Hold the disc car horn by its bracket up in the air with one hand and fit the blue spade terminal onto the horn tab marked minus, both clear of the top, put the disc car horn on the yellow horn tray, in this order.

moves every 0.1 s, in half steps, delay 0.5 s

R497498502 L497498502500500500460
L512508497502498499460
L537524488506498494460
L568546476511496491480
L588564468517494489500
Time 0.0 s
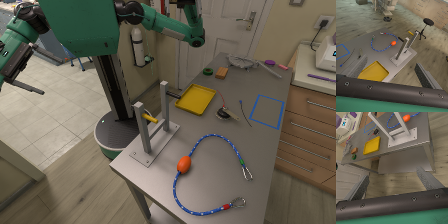C544 R405564361580560502470543415110e296592389 L515535420505549413401493490110e543585510

L601578464520494487500
L602584466525494487500
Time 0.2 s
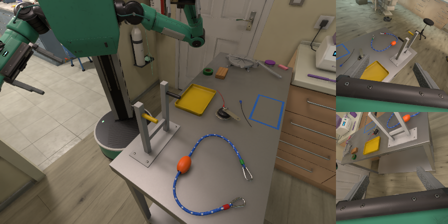C544 R404564361580560502470543415110e296592389 L515536420505549413401493490091e543585510

L598588468528496485500
L595592470531498485500
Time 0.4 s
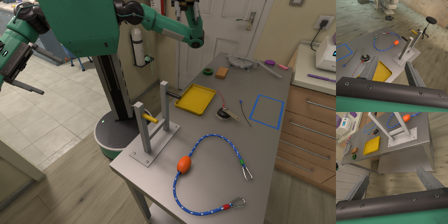C544 R404564361580560502470543415110e296592389 L520539418507551415401496489060e542587511

L592596473534500486500
L591598475535502485500
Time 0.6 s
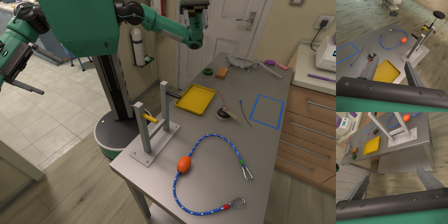C544 R404564361580560502470543415110e296592389 L530547414511557418401500487060e541589512

L588600478538506485500e529424501
L584604480541508486500
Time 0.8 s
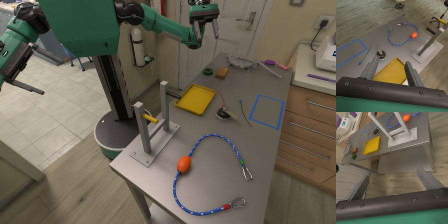C544 R405564361580560502470543415110e296592389 L541556410515564424401506486060e540590514

L570586487537508488500
L546558494527506490500
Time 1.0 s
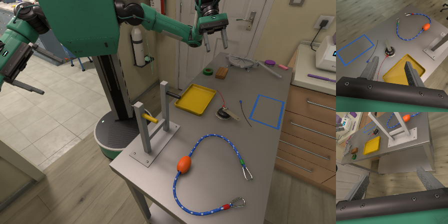C544 R404564361580560502470543415110e296592389 L551566407518571432402513487060e541588516

L529538498519506493500e518404484
L524534501516504495500e518364484
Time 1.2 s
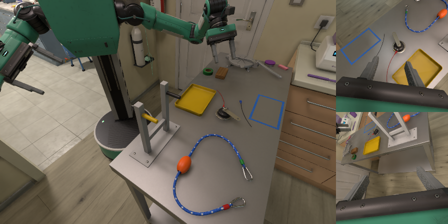C544 R404564361580560502470543415110e296592389 L561577404521578442402519490060e543583516

L528532503516504495500
L527534502517504496500
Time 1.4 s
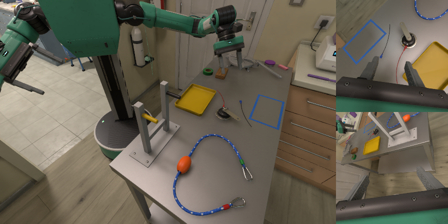C544 R404564361580560502470543415110e296592389 L570588402523585453403525497060e546574516

L533538500521506496500
L537548498525508494500
